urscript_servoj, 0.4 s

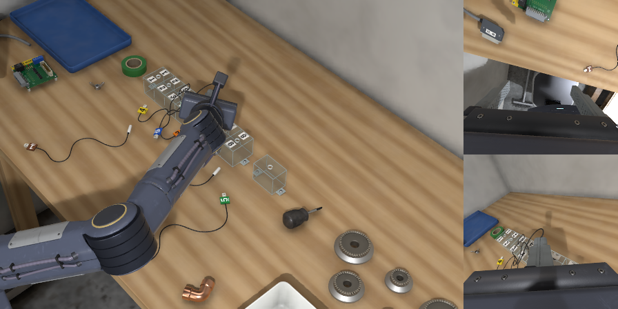R joints 49 50 60 77 -14 24 -43, 699 -265 122, 76 52 -40, 49 -85 -19, 0. L joints -28 12 -13 97 -17 77 20, 409 180 150, 0 0 -100, 0 -100 0, 110. Torso joints 372. Camera -227 -1017 1191, 55 41 -72, 61 -79 2
servoj([0.8578, 0.8792, 1.0528, 1.3415, -0.2387, 0.4180, -0.7548]) # right
rq_move(255) # right
servoj([-0.4819, 0.2085, -0.2189, 1.7005, -0.3012, 1.3428, 0.3497]) # left
rq_move(0) # left
set_torso([0.372])

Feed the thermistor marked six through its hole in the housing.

servoj([0.8808, 0.9276, 1.1016, 1.3061, -0.2155, 0.5024, -0.6676]) # right
rq_move(252) # right
servoj([-0.4821, 0.2084, -0.2188, 1.6994, -0.3011, 1.3442, 0.3496]) # left
